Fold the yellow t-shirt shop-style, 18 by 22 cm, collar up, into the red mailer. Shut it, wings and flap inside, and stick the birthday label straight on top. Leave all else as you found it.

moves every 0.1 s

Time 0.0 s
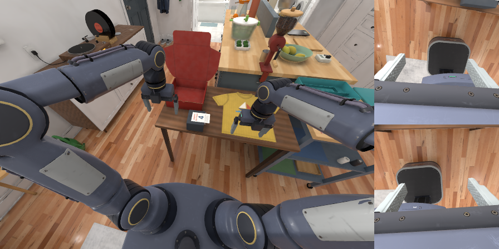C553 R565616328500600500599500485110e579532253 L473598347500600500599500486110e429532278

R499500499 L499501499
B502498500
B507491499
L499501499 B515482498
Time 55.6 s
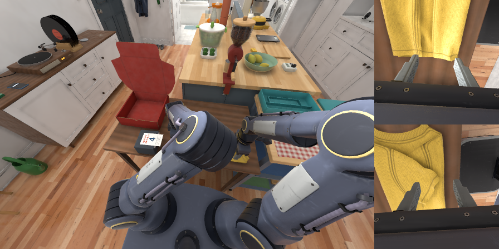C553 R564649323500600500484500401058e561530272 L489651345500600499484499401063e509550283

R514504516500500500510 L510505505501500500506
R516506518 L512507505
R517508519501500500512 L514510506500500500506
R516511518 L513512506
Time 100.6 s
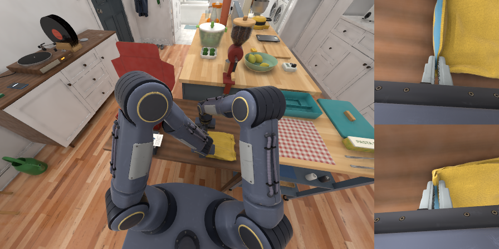C553 R528663361507600499599493484008e543551307 L524662331512594533599493485005e479540301

R503482499500500502500 L503482499500500502500
R504480499501500502500 L504480499500500502500
R504478498501500502500 L504479498501500502500
R505476498500500502500 L505476498501501503500
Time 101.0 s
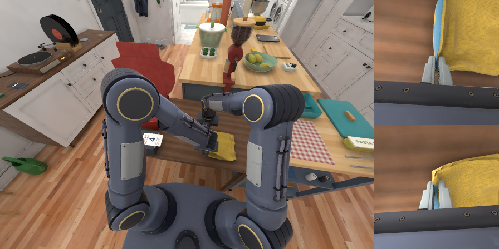C553 R530654361503600500599497484008e547547303 L525653331509594533599496485005e473537300

R506474499500501503500 L506474499501501503500
R508472500501501503500 L506473499500501503500
R510471499501502503500 L507471499500502504500
R510471499500503503500 L507471499501503504500
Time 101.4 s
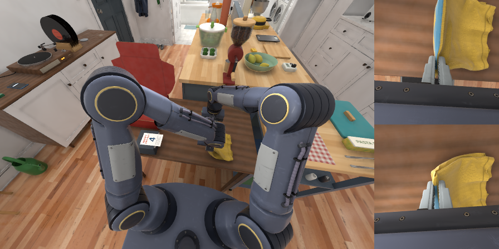C553 R534642360499600501598501482008e553542297 L528641331505594534598501482005e468535298

R509472500500504504500 L506472500501504503500
R506473500501504504500 L503474501501504503500
R504474500501505503500 L500475502501505504500
R503476501501506503500 L497477503501506504500
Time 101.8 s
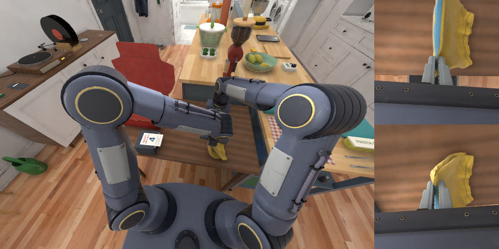C553 R537631361494600502597507476008e558539292 L529630332503594535597507475005e464534296

R504477502501508504500 L496476504501507504500
R505478502501509504500 L495477504501509504500
R505478502501510503500 L495479505501510504500
R505479502501511503500 L494480506502511504500
